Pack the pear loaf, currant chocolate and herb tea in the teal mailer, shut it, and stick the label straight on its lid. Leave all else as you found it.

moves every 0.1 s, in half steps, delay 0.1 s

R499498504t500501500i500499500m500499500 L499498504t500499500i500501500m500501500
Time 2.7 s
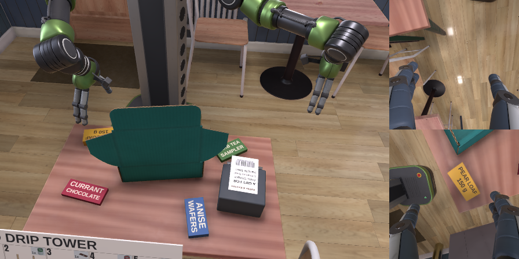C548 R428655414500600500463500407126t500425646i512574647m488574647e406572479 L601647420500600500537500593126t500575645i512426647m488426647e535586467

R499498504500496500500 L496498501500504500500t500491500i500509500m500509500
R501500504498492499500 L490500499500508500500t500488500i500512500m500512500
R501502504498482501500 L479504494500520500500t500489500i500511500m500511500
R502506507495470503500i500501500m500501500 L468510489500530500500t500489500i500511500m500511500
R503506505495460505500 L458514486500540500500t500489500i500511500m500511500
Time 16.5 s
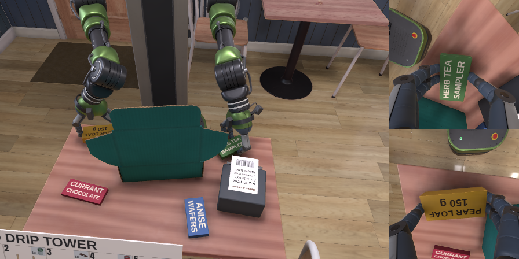C548 R428675405500600500599500512105t500439646i512561647m488561647e418605488 L537676393500600500547500412047t500532645i512468647m488468647e527605494

L499476501
R499488501
hold
hold
hold
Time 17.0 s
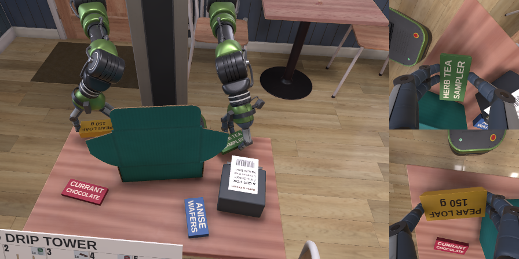C548 R428670405500600500599500512105t500439646i512561647m488561647e418605488 L537671393500600500547501412047t500532645i512468647m488468647e527605495

R506488511499498499500
R515476522499496499500
R533456541497494497500
R547440553496492496500
R563434543494492495500
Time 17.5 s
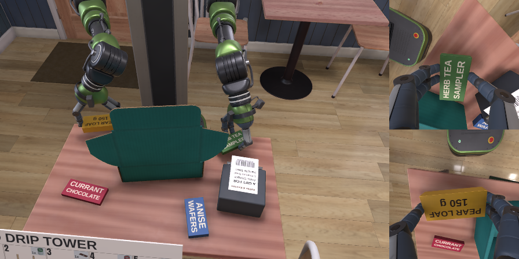C548 R432666408501600499599499515105t500439646i512561647m488561647e417605491 L537671393500600500547501412047t500532645i512468647m488468647e527605495

R576440520496494496500
R590452484497496497500
R599462452497498497500
R604468432
R605472427497500497500
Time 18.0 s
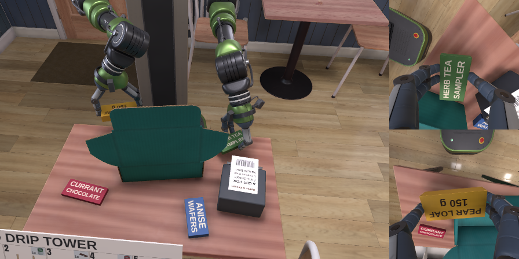C548 R451654406503600495598498518105t500439646i512561647m488561647e421605485 L537671393500600500547501412047t500532645i512468647m488468647e527605494

R602476428
R598486432499502499500
R588514437503506500500
R576546445504510501500
R564578452507514504500
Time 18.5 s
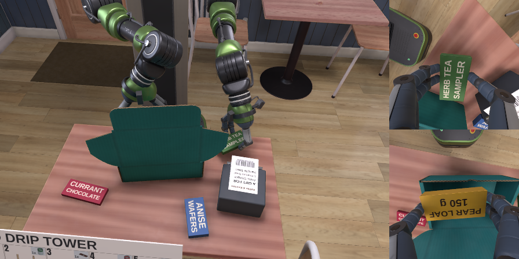C548 R470654393503600495599498516105t500439646i512561647m488561647e433601470 L537671393500600500547500412047t500532645i512468647m488468647e527605495

R553594459507514504500
R536594468507512504500
R523586477
R509568487
R501552493
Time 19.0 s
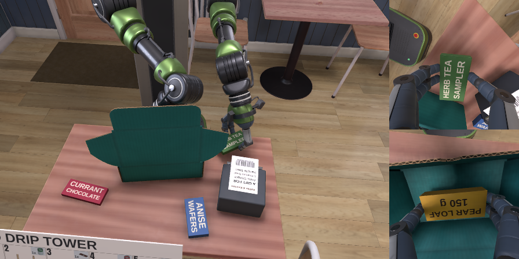C548 R480673385500600500600500508105t500439646i512561647m488561647e447591453 L537671393500600500547501412047t500532645i512468647m488468647e527605495

R498532496
R499518499
hold
R499502501t500508501i500493501m500493501
Rt500503500i500498500m500498500
